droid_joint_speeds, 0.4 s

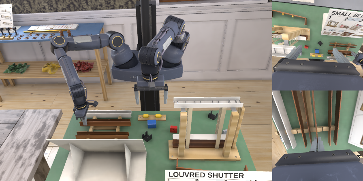R joints 56 64 49 94 98 -59 -59, 472 -352 69, 2 0 -100, 100 0 2, 2. L joints -22 63 -4 33 -15 91 20, 635 42 358, 0 0 -100, 0 -100 0, 110. Torso joints 582. Base. Camera 1456 75 1019, -80 -9 -59, -7 100 -7

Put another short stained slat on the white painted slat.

[-0.03, -0.16, 0.02, 0.44, -0.61, 0.46, 0.74, 1.00, 0.00, 0.00, 0.00, -0.01, 0.00, 0.00, 0.00, 0.00, 0.000, 0.000, 0.000, 0.000]
